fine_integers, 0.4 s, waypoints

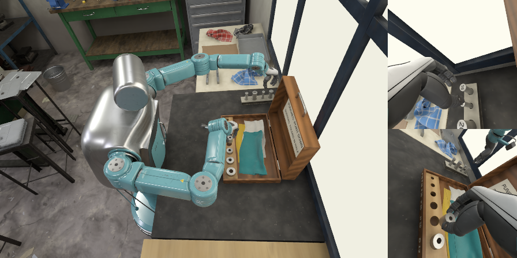R 493 69 93, 0 0 -100, 60 80 0, 20, tips 15 27 124, 21 63 126, 4 63 125. L 729 397 135, 0 0 -100, -82 -57 0, 36, tips 15 -21 125, 21 -72 126, 4 -72 125. Base. Camera 461 -613 1005, -13 63 -77, 99 5 -12
49317,6910,9338,9983,29782,-57,2025,1516,2735,12435,2085,6261,12577,373,6259,12484,72891,39723,13469,-27771,14609,52,3584,1496,-2137,12451,2104,-7202,12560,399,-7241,12545,0,0,0

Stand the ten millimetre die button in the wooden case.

48853,8059,6182,9839,29841,-48,569,1749,4318,12037,2018,5089,12203,402,5838,12324,72893,39722,13467,-27773,14612,45,3563,1494,-2112,12440,2107,-7182,12557,396,-7221,12539,-10,-6,0
